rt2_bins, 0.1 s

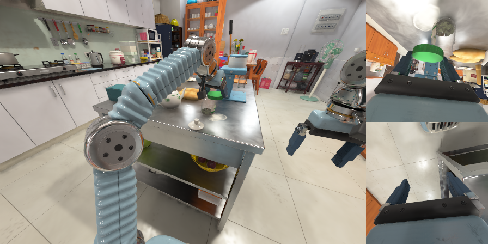R 424 -203 39, 0 0 -100, 0 100 0, 94. L 593 112 128, 68 -19 -71, 26 97 -1, 70. Camera 55 36 297, 78 34 -52, 40 -92 0

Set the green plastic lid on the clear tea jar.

0 128 128 128 128 128 128 0 135 135 127 127 126 128 82
